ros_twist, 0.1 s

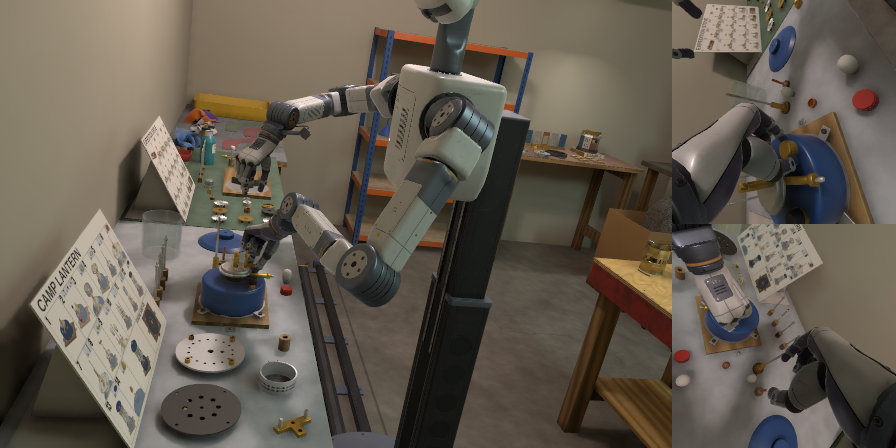R 443 -216 1063, 0 0 -100, 71 70 0, 27, tips 15 18 124, 15 77 126, 6 44 74, -10 40 66, -22 39 60. L 431 -39 915, 35 13 -93, -32 95 1, 10, tips 16 -29 124, 15 -64 125, 6 -44 65, -10 -41 58, -21 -40 52. Base. Camera 513 1326 1538, -19 -92 -33, -98 14 15

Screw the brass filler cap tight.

right_twist: {linear: {x: 0.000, y: 0.000, z: 0.000}, angular: {x: 0.00, y: 0.00, z: 0.00}}
right_gripper: {position: 0.028}
right_thumb: {thumb_x: 0.000, thumb_y: 0.000, thumb_z: 0.000}
right_index: {index_x: 0.000, index_y: 0.000, index_z: 0.000}
right_middle: {middle_x: 0.000, middle_y: 0.000, middle_z: 0.000}
right_ring: {ring_x: 0.000, ring_y: 0.000, ring_z: 0.000}
right_little: {little_x: 0.000, little_y: 0.000, little_z: 0.000}
left_twist: {linear: {x: 0.006, y: -0.007, z: 0.001}, angular: {x: -0.04, y: -0.01, z: -0.23}}
left_gripper: {position: 0.000}
left_thumb: {thumb_x: 0.000, thumb_y: 0.000, thumb_z: 0.000}
left_index: {index_x: 0.000, index_y: 0.000, index_z: 0.000}
left_middle: {middle_x: 0.000, middle_y: 0.000, middle_z: 0.000}
left_ring: {ring_x: 0.000, ring_y: 0.000, ring_z: 0.000}
left_little: {little_x: 0.000, little_y: 0.000, little_z: 0.000}
cmd_vel: {linear: {x: 0.000, y: 0.000}, angular: {z: 0.00}}
